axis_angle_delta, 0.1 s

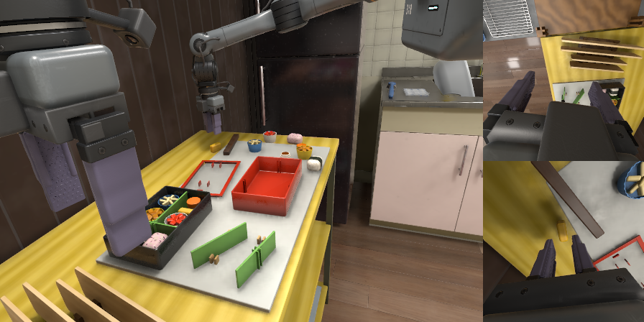R 608 -395 935, 0 0 -100, -86 50 0, 30. L 420 420 1151, 0 0 -100, 90 -43 0, 94. Base. Camera 244 593 1279, 24 -88 -41, -97 -23 -8

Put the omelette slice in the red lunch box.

right position: 0.0 -0.1 -1.1
